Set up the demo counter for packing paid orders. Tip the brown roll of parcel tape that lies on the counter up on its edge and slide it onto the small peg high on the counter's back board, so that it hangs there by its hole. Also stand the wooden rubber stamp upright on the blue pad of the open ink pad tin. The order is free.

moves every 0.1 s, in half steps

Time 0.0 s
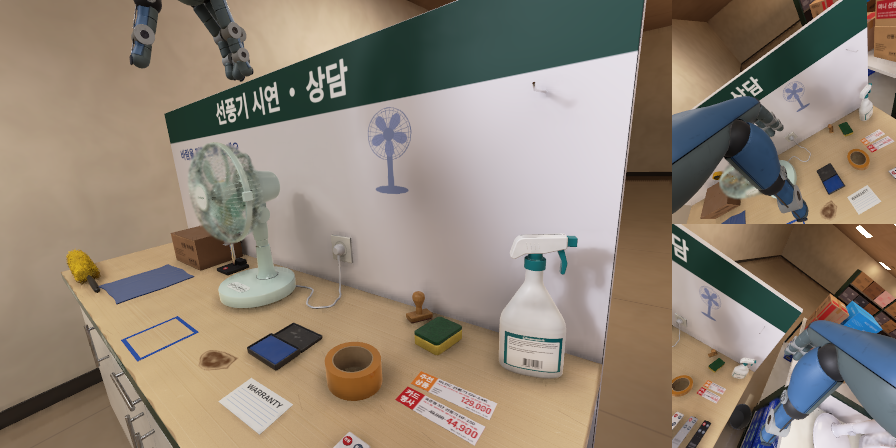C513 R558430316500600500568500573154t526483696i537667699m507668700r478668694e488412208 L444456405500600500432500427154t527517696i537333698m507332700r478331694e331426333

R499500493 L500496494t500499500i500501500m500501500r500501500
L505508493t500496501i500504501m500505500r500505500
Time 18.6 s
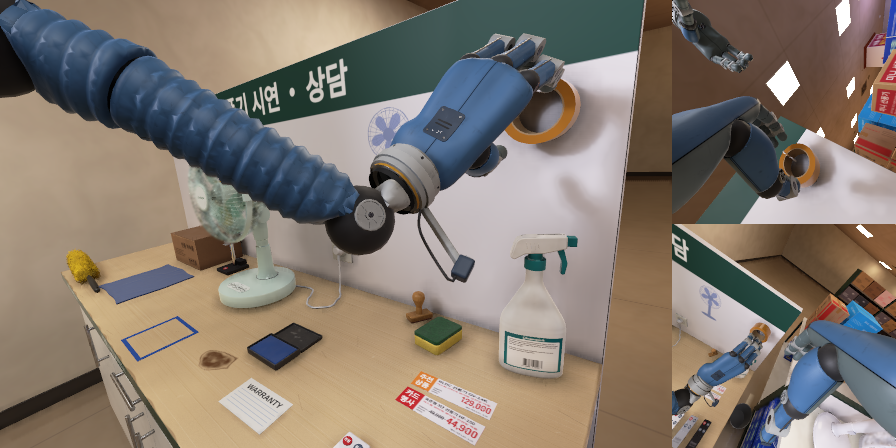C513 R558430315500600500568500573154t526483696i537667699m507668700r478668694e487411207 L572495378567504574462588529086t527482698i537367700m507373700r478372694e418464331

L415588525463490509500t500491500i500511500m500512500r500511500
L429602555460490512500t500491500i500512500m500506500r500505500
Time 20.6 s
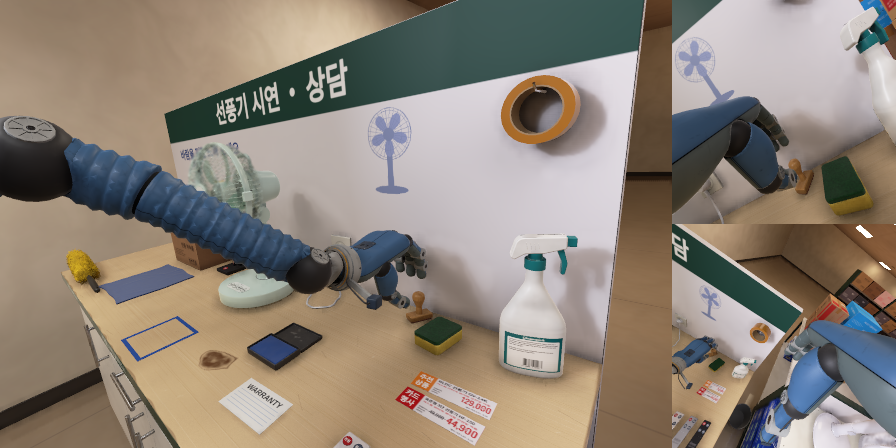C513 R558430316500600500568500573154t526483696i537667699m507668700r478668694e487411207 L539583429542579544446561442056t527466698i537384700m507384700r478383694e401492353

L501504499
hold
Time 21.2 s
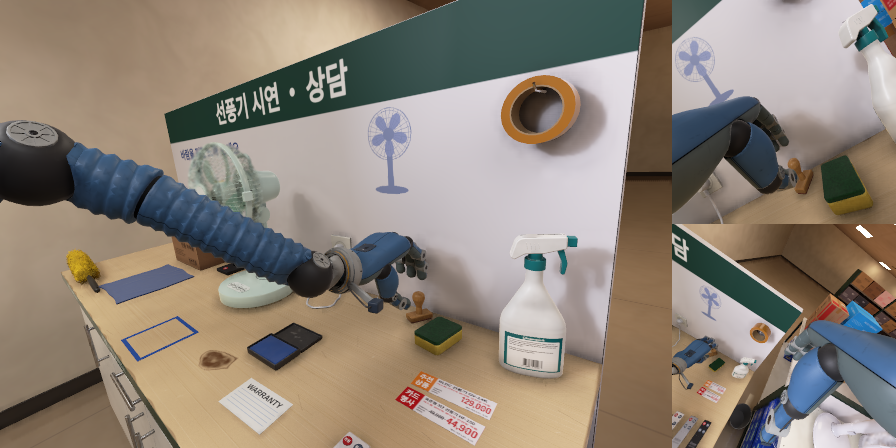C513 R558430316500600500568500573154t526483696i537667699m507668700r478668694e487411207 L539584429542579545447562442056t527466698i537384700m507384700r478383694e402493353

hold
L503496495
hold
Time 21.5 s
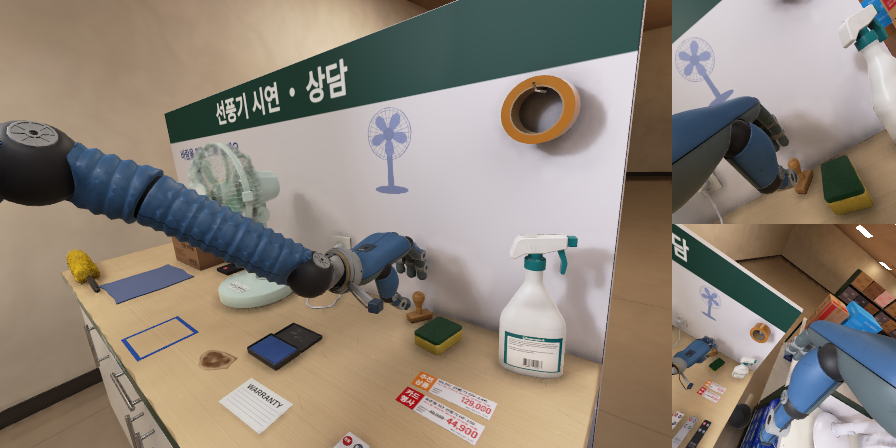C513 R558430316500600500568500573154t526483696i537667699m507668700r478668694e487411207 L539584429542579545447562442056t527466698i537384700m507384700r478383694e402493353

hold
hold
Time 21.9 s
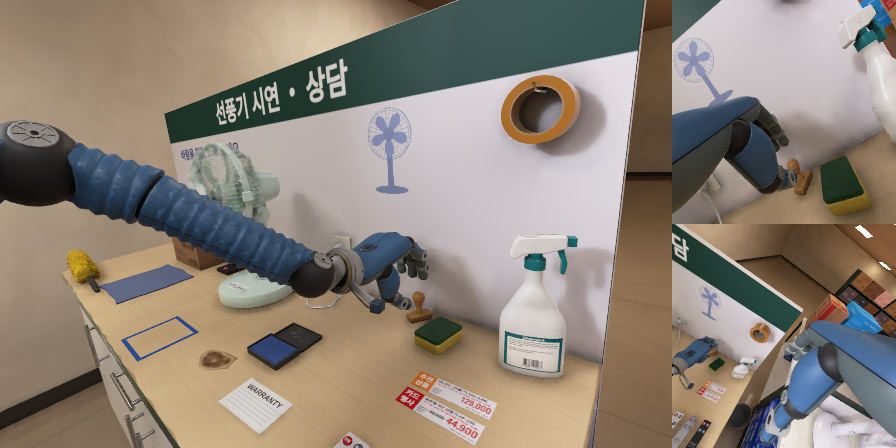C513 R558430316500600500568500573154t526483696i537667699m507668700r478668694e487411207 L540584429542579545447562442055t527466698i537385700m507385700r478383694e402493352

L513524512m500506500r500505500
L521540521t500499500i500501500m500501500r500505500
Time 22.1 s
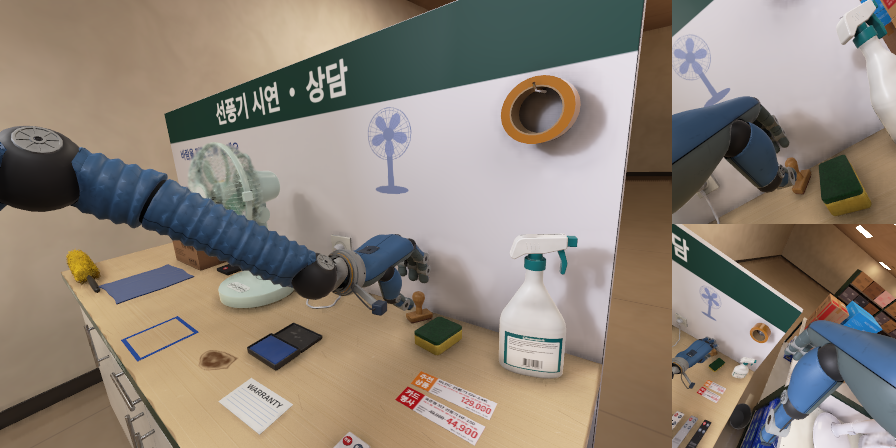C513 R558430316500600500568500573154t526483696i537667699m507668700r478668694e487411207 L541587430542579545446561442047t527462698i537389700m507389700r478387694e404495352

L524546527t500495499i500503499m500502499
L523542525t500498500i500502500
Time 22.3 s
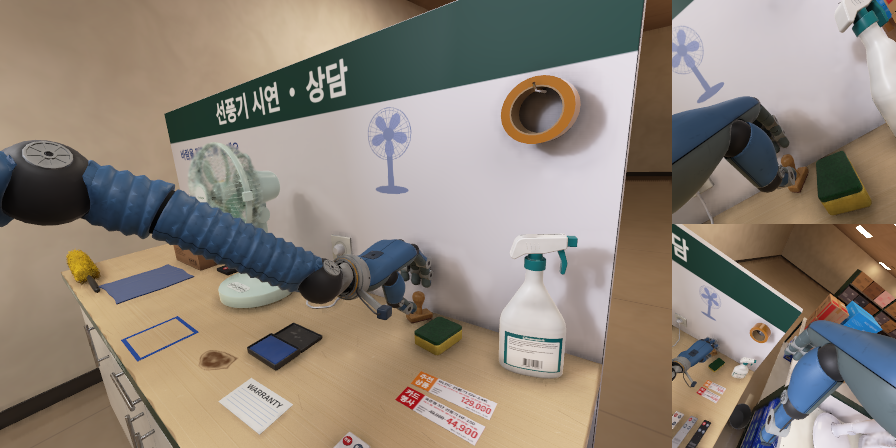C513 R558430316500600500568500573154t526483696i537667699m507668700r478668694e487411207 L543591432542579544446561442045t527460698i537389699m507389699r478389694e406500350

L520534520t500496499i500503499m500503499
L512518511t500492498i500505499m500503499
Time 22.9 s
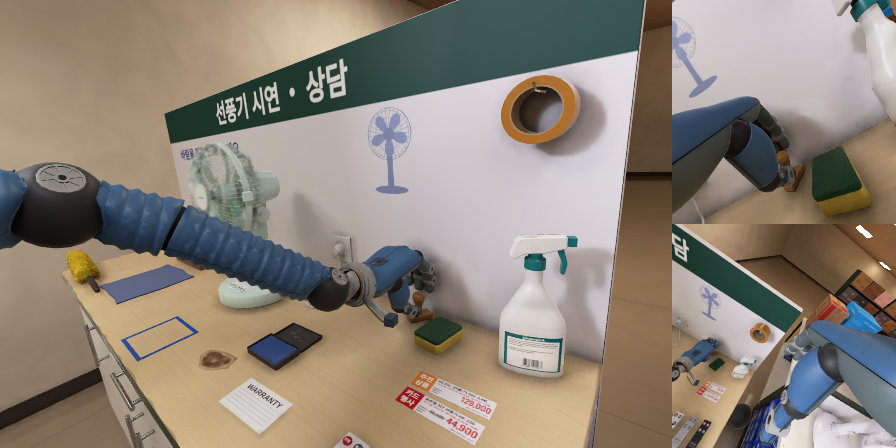C513 R558430316500600500568500573154t526483696i537667699m507668700r478668694e487411207 L546595435542579545447562442043t527460698i537390700m507392699r478389694e410507348

Lm500498500
Lt500496500i500504500m500503500r500504500
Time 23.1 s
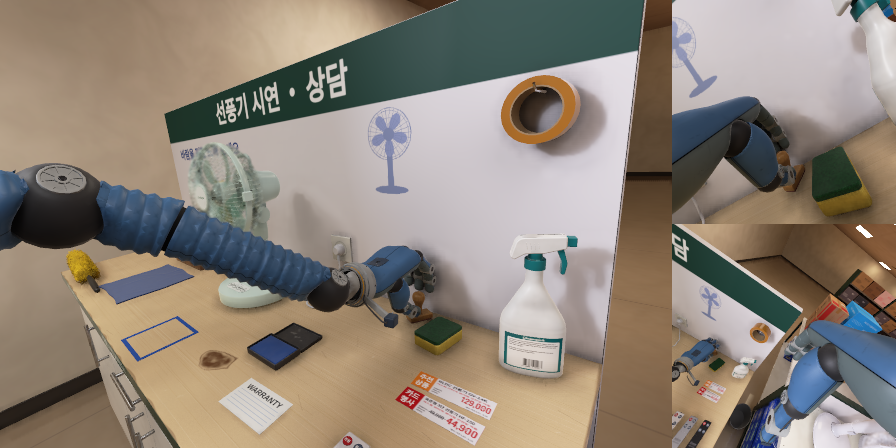C513 R558430316500600500568500573154t526483696i537667699m507668700r478668694e487411207 L546595435542578546447562442043t527460698i537390700m507392699r478389694e410507348

Lt500488500i500512500m500511500r500512500
Li500512500m500511500r500512500
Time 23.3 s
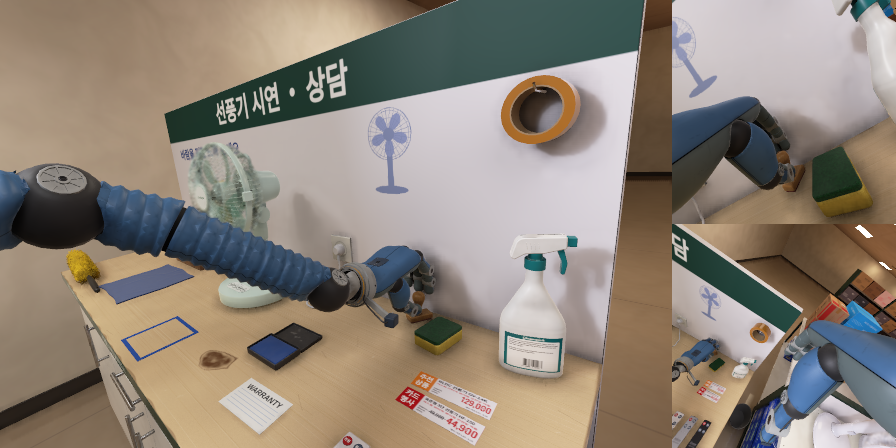C513 R558430316500600500568500573154t526483696i537667699m507668700r478668694e487411207 L546595435542579545447562442028t527453698i537398700m507399700r478397694e410507348

Lt500490500i500513500m500512500r500512500
Lt500503500i500502500m500499500r500505500
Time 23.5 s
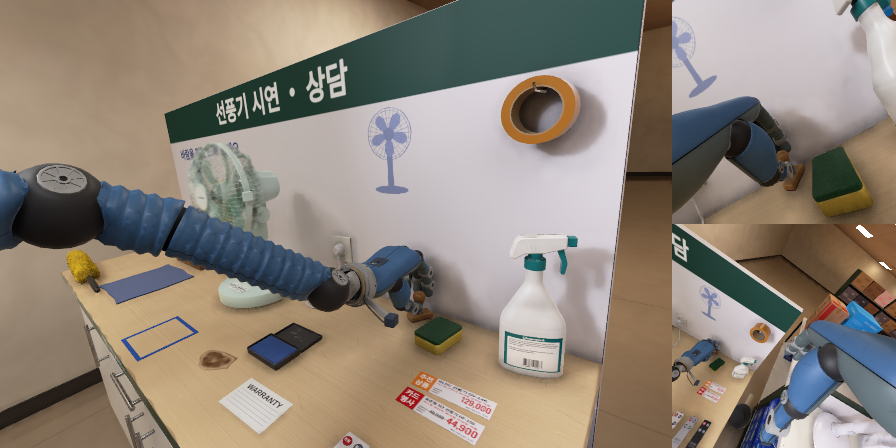C513 R558430316500600500568500573154t526483696i537667699m507668700r478668694e487411207 L546595435542579545447562442023t527451699i537403701m507402701r478404694e410507348

Lt500496499i500502499m500501499r500504500
Lt501489497i500504498m500502498
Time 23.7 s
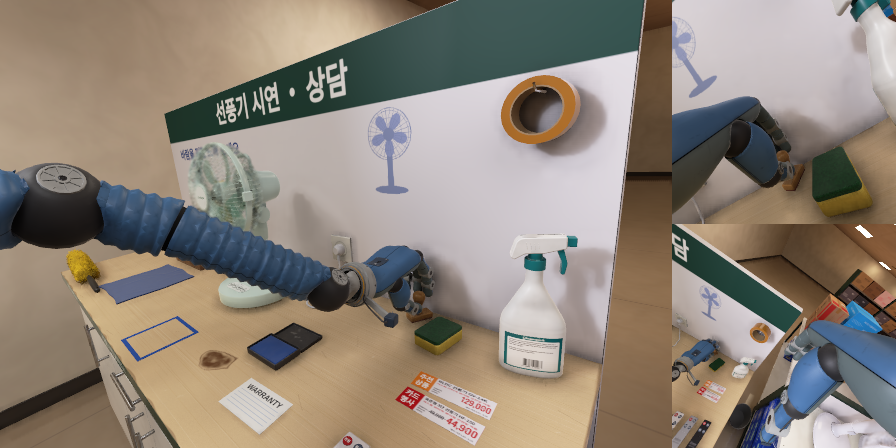C513 R558430316500600500568500573154t526483696i537667699m507668700r478668694e487411207 L546595435542579545447562442024t527451698i537402700m507401700r478405694e410507348

hold
Lt501489497i500506498m500505498r500501500
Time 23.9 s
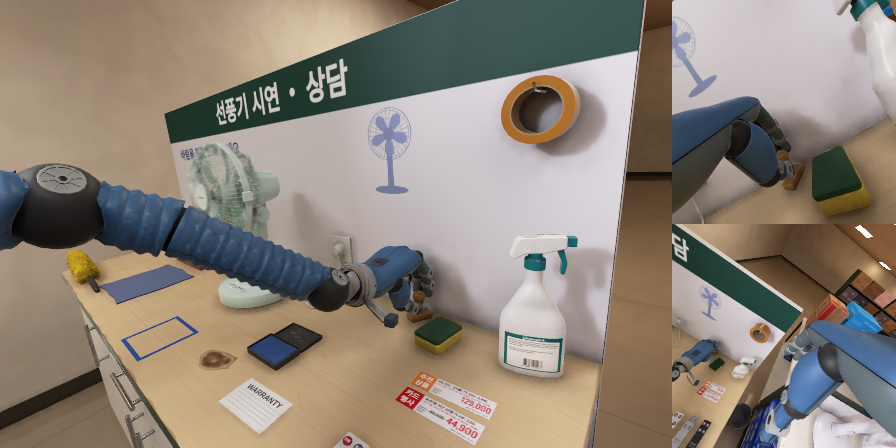C513 R558430316500600500568500573154t526483696i537667699m507668700r478668694e487411207 L546595435542579545447562442022t527450698i537403700m507401700r478406694e410507348

Lr500502500
hold
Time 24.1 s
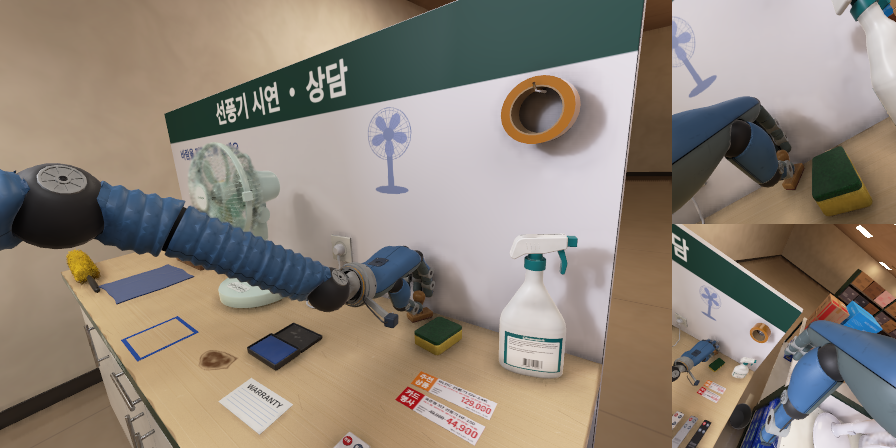C513 R558430316500600500568500573154t526483696i537667699m507668700r478668694e487411207 L546595435542579545447562442021t527449698i537403700m507401699r478407694e410507348

hold
L497476497
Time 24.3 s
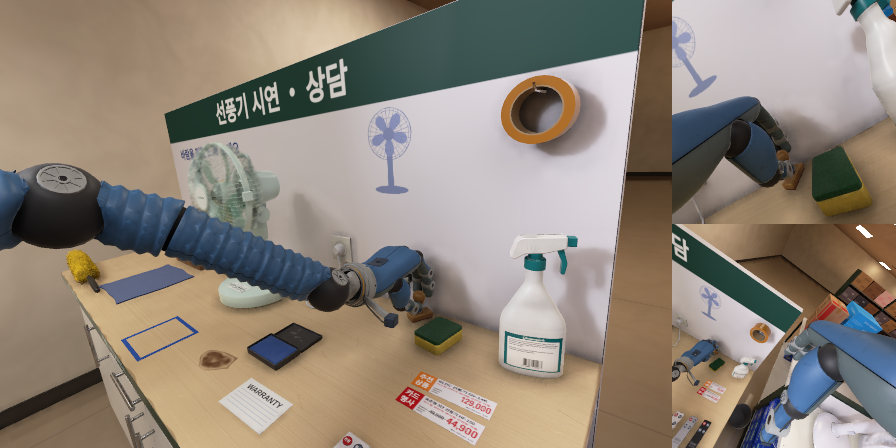C513 R558430316500600500568500573154t526483696i537667699m507668700r478668694e487411207 L546595435542579545447562442021t527449698i537403700m507401699r478408694e410507348

L495452497500502500500
L485420495500508500500
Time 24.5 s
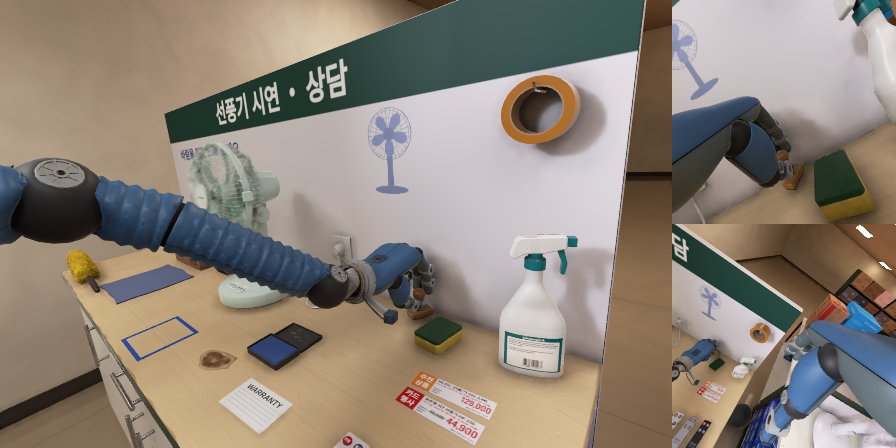C513 R558430316500600500568500573154t526483696i537667699m507668700r478668694e487411207 L546592435542578545447562443021t527450698i537403699m507402699r478408694e410506348

L468398494500514500500t500489497i500506498
L436410485499524501500t500487497i499507498m500505499
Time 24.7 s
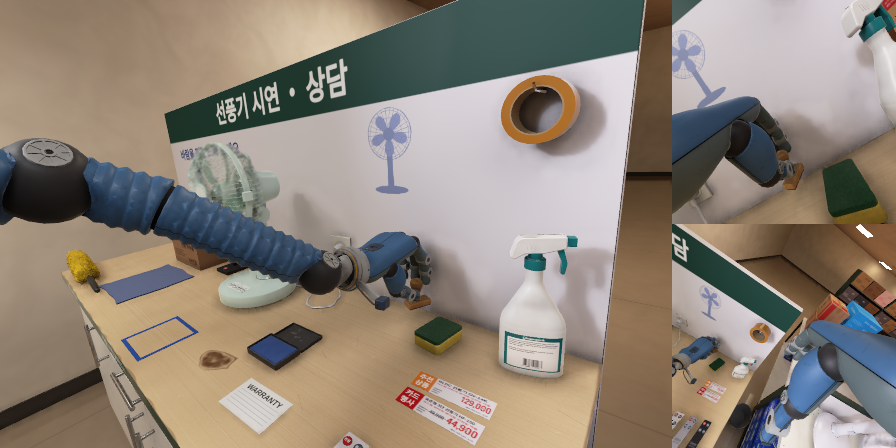C513 R558430316500600500568500573154t526483696i537667699m507668700r478668694e487411207 L543584434544578544445563445021t527449698i537404699m507402699r478408694e406499351

L406434479499534501500t501486496i499508498
L383464473497540503500
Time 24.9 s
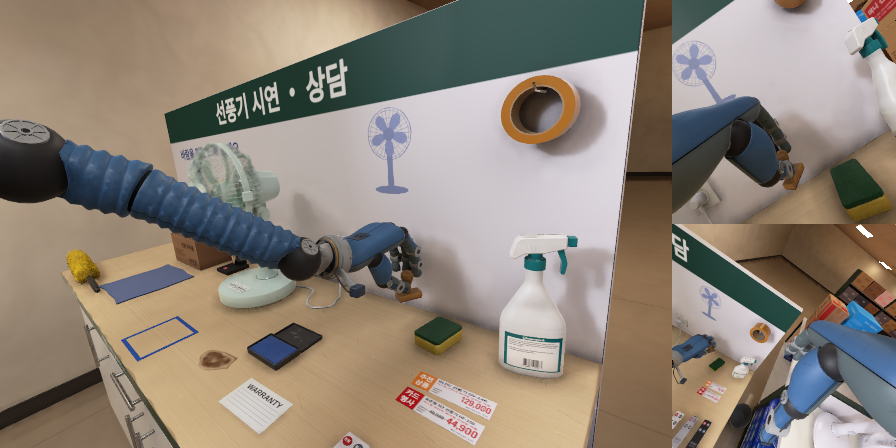C513 R558430316500600500568500573154t526483696i537667699m507668700r478668694e487411207 L536579432547578541440562450020t527449698i537404700m506402700r478408694e396492355

L373482471497544500500m501505498
L378488471496542498500
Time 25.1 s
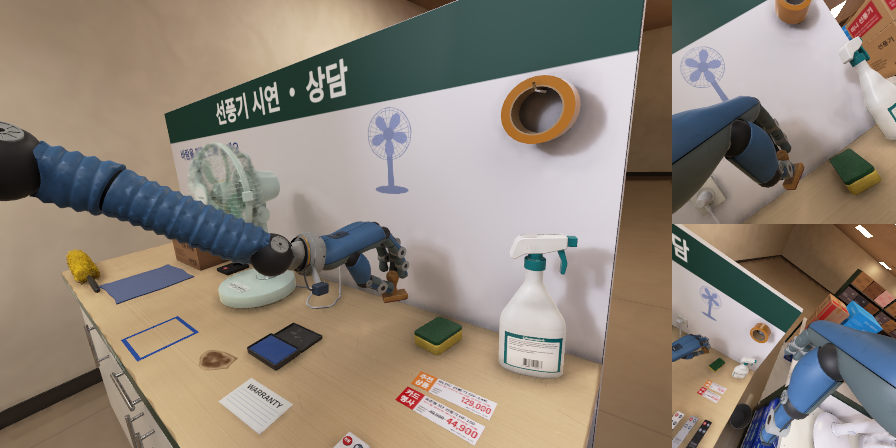C513 R558430316500600500568500573154t526483696i537667699m507668700r478668694e487411207 L526578430551578535434562458020t527449698i537404700m507402700r478408694e382491361

L391494474496538498500
L407492476496532498500
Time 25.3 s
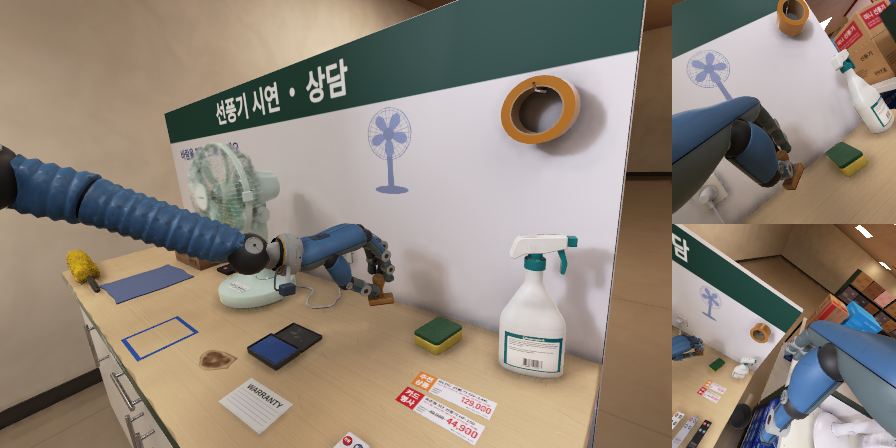C513 R558430316500600500568500573154t526483696i537667699m507668700r478668694e487411207 L518578427554579529430562464020t527449698i537404700m507402700r478408694e368495365

L418492477497528500500
R502500490 L426492477497526500500
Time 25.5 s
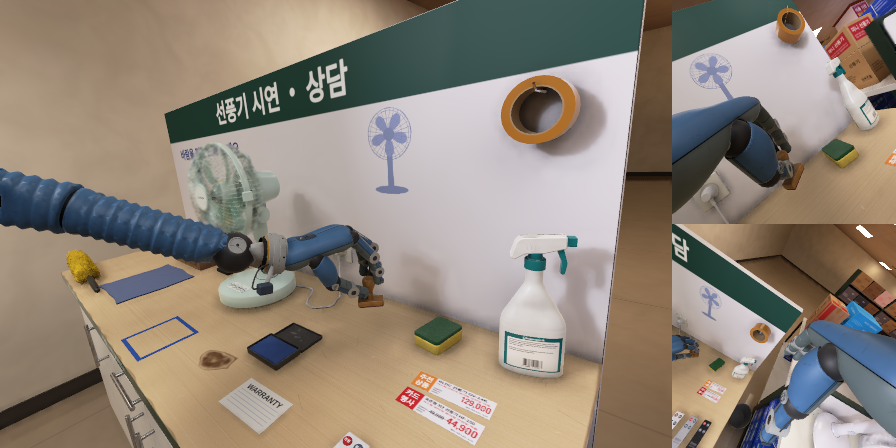C513 R558430316500600500568500573154t526483696i537667699m507668700r478668694e488411207 L512578426556579525427561469020t527449698i537404700m507402700r478408694e357500367

L430492482499524499500
L433492485499522499500e407658489
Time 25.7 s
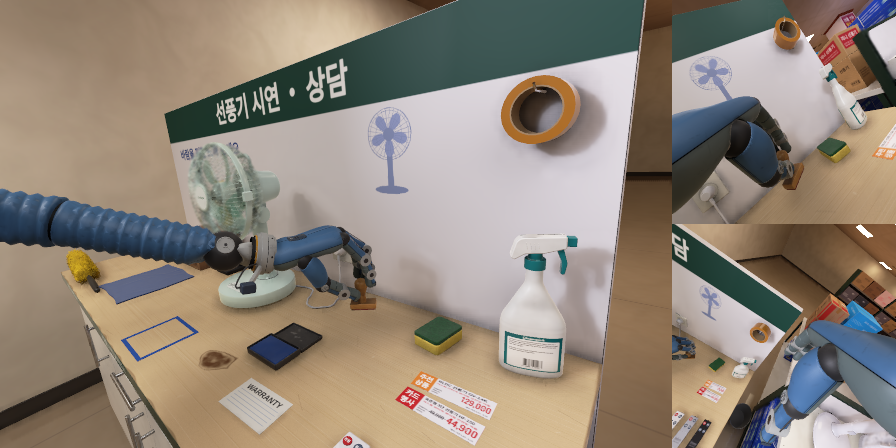C513 R558430316500600500568500573154t526483696i537667699m507668700r478668694e488411207 L509578424557579522426561473020t527449698i537404700m507402700r478408694e349507368

L431492489499518499500e420650482
L433490487500518497500e432632477
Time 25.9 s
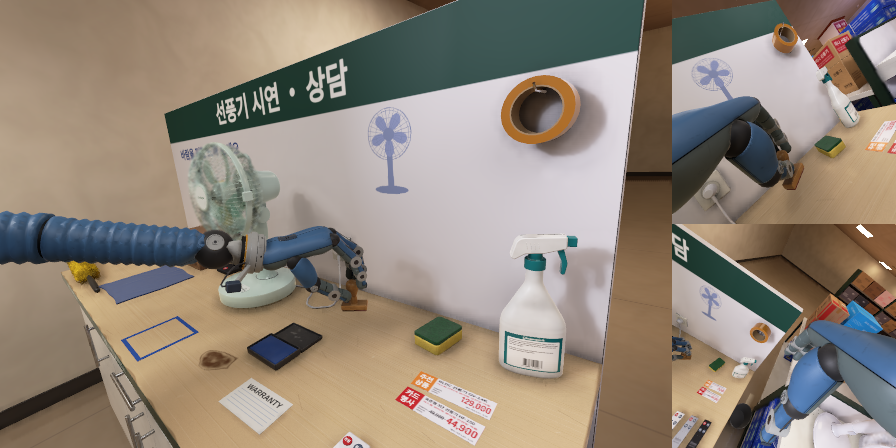C513 R558430316500600500568500573154t526483696i537667699m507668700r478668694e488411207 L502578423558580518424561477020t527449698i537404700m507402700r478408694e341516367

L429492483500520497500e445614477
L408494477500530497500e439604471
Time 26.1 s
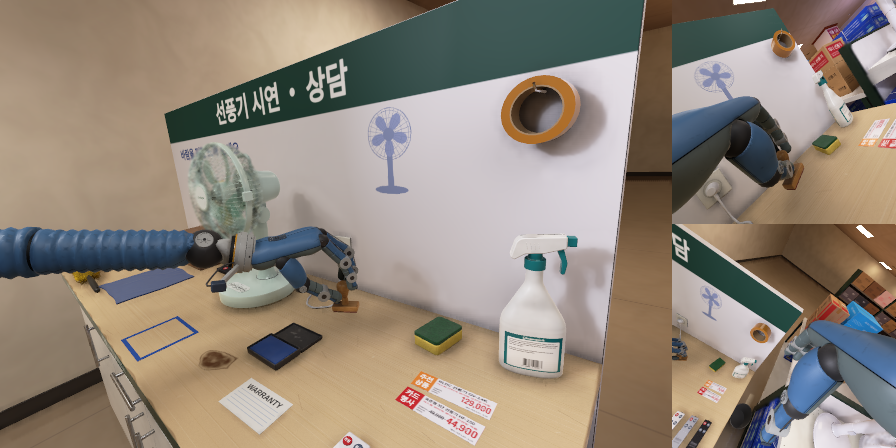C513 R558430316500600500568500573154t526483696i537667699m507668700r478668694e488411207 L496578422559580515423561482020t527449698i537404700m507402700r478408694e335524365

R502500493 L383494470497538497500
L360494466497546497500
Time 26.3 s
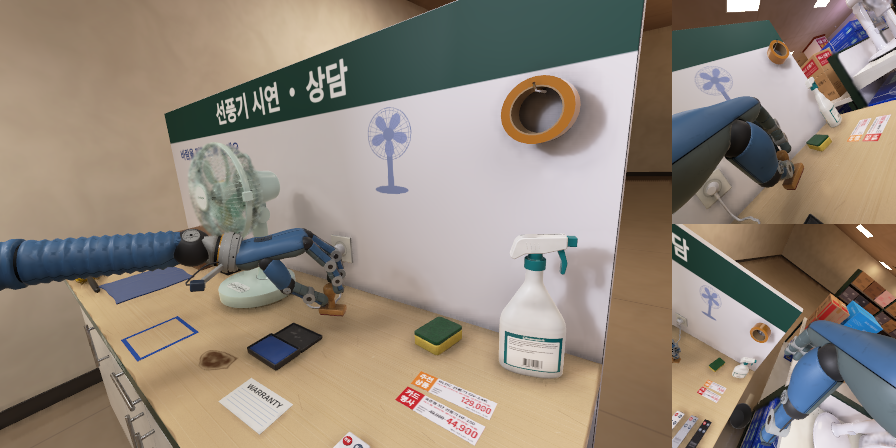C513 R558430316500600500568501573154t526483696i537667699m507668700r478668694e488411207 L487578420560580509421560490020t527449698i537404700m507402700r478408694e328530363

R498498494 L351492464497548497500
L351496464497550497500
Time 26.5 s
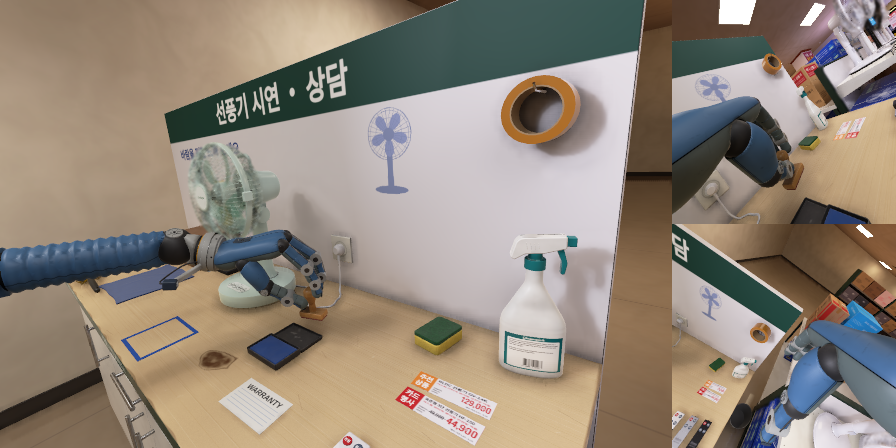C513 R558430316500600500568500573154t526483696i537667699m507668700r478668694e488411207 L475578417561579502421561500020t527449698i537404700m507402700r478408694e321534361

L358506466496548498500
L379532469497540500500e488526489
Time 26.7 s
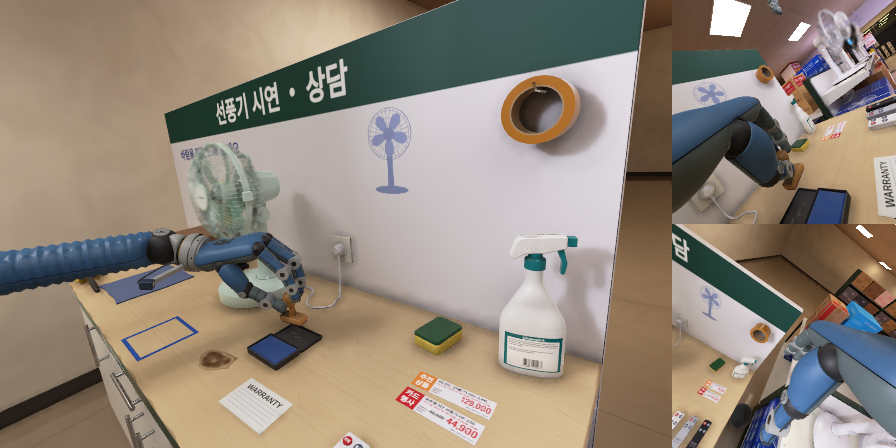C513 R558430316500600500568500573154t526483696i537667699m507668700r478668694e488411207 L467578415562579496422562508020t527449698i537404700m507402700r478408694e316535359

L407558473496528501500
L440570481
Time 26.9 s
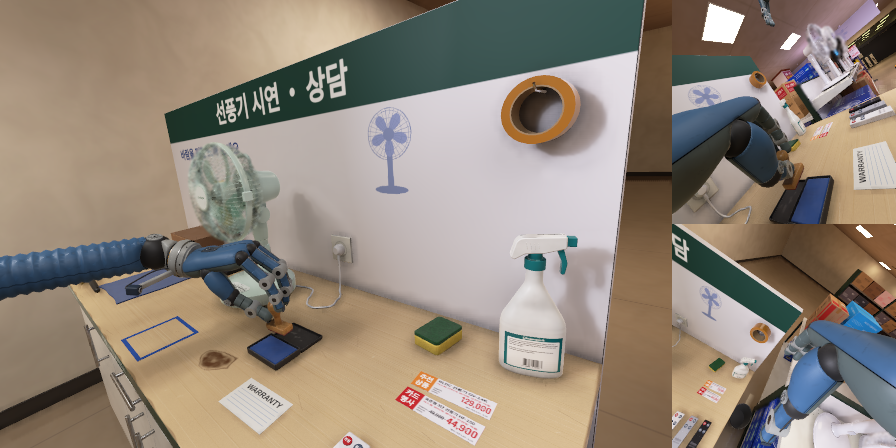C513 R558430316500600500568500573154t526483696i537667699m507668700r478668694e488411207 L457583412562578490423562516020t527449698i537404700m507402700r478408694e314537358

L468566488497508503500
L488546492
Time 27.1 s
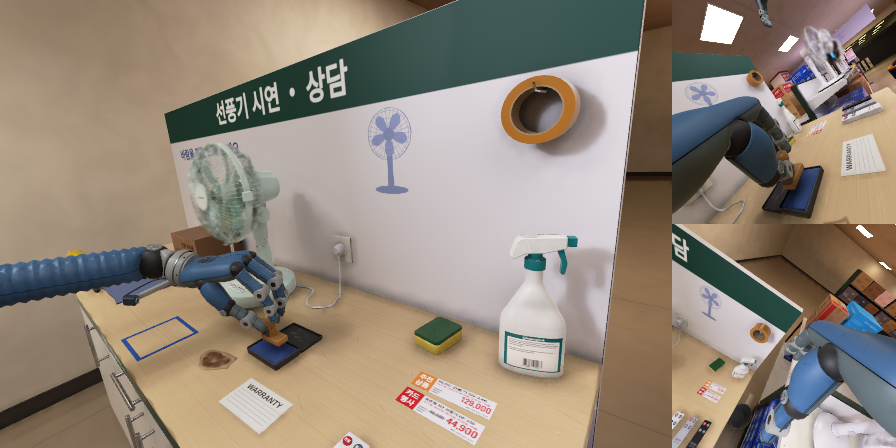C513 R558430316500600500568500573154t526483696i537667699m507668700r478668694e488412207 L454589411561578488424563517020t527449698i537404700m507402700r478408694e313540357

L496530496
L499514496
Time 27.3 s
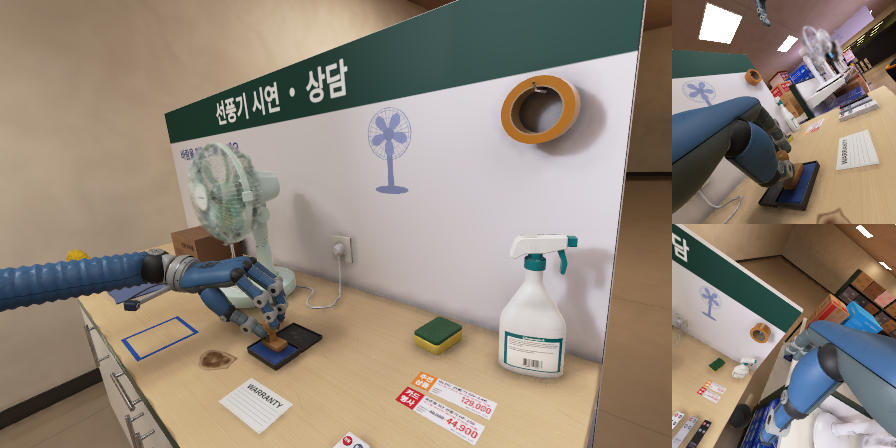C513 R558430316500600500568500573154t526483696i537667699m507668700r478668694e488412207 L454591411561578487424562517020t527449697i537404700m507402700r478408694e314541357

Lt500488497i500506498
L499502496500500503500t500491498i500505498
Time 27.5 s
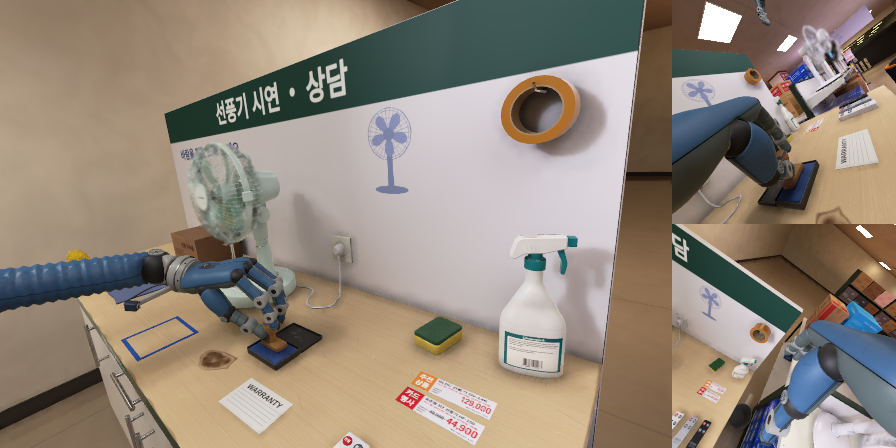C513 R558430316500600500568500573154t526483696i537667699m507668700r478668694e488412207 L454592411561578487423562517021t527449697i537403700m507401700r478408694e315541357

Lt500490497i500506498
L500500497t500488497i500507498
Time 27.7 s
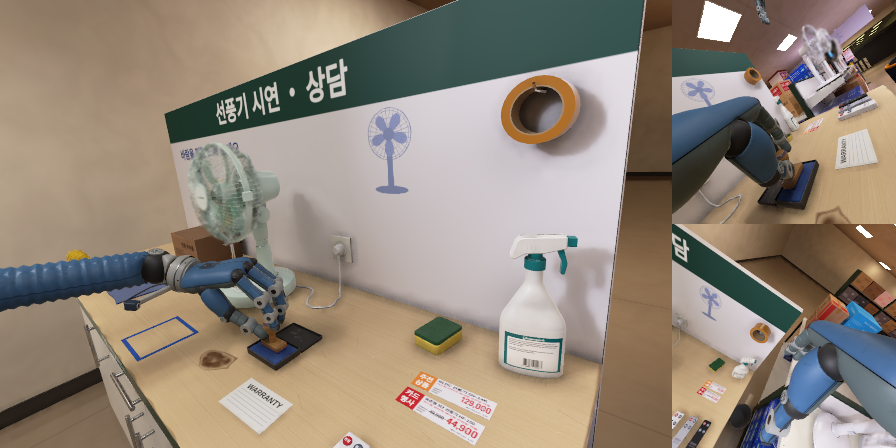C513 R558430316500600500568500573154t526483696i537667699m507668700r478668694e488412207 L454592411560579487423562517021t527449697i537403700m507401700r478408694e315541357

Lt501487497i499508498m500506498
Lt500491498i499506499m500505499
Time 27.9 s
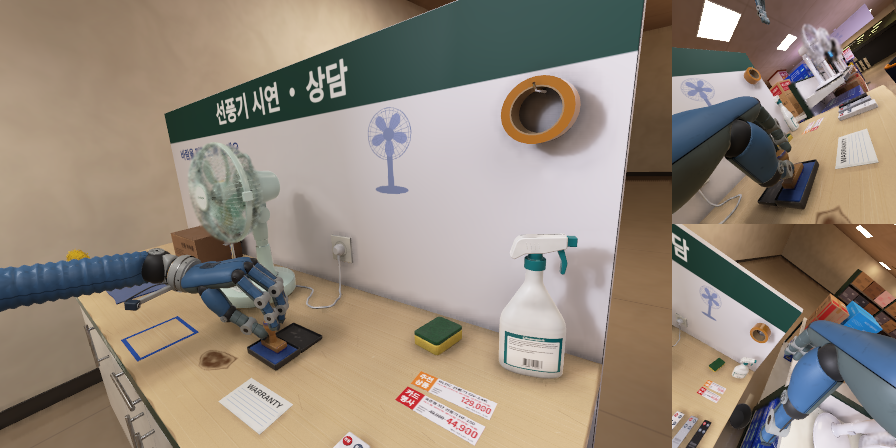C513 R558430316500600500568500573154t526483696i537667699m507668700r478668694e488412208 L454592411560579487423561517020t527448697i537403700m507401700r478408694e315541357

L497498497t500498499i500502499m500502499
L496496496t500501500i500499500m500499500r500499500
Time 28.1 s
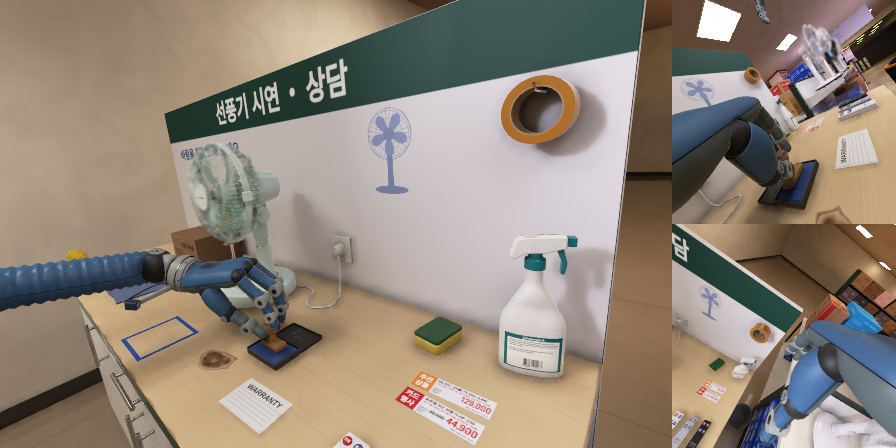C513 R558430316500600500568500573154t526483696i537667699m507668700r478668694e488412208 L454592411560579487423561517022t527449697i537402700m507401700r478408694e315541357

L495494497t500503500i500498500m500498500r500497500
Lt500504500i500497500m500497500r500496500
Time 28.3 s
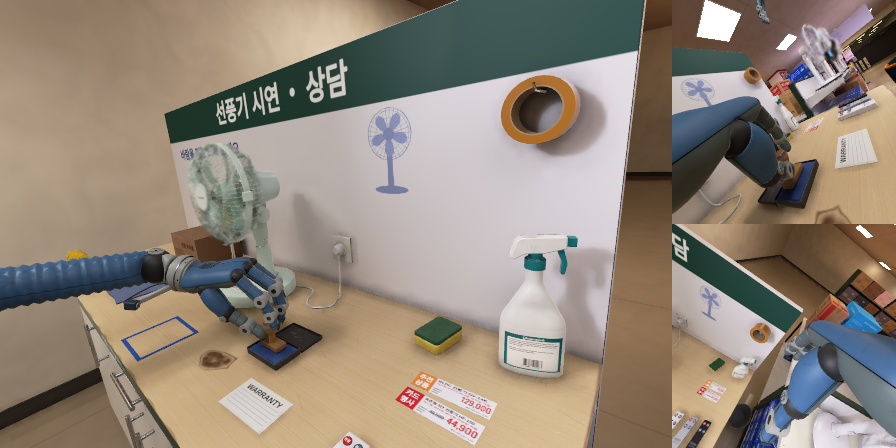C513 R558430316500600500568500573154t526483696i537667699m507668700r478668694e488412207 L454592411560579487423561517025t527451697i537401700m506399700r478406694e314540357

L495490497t500505500i500495500m501495500r500494500
L493486498t500512500i500486499m501488499r500488499
